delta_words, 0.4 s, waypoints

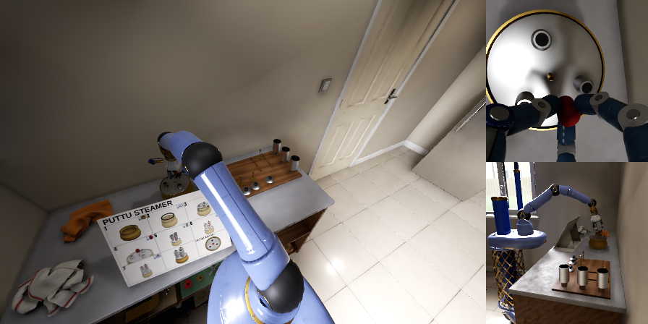R -345 616 576, -20 96 20, 32 -13 94, 16, tips 0 -15 146, 14 8 146, -14 7 147. Base. Camera 785, 0 68 73, 100 0 0

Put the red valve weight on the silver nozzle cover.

R left 21 down 13 near 12 tipnear 1 ccw 1 close 15t500507497i490494495m511494494 B500500500
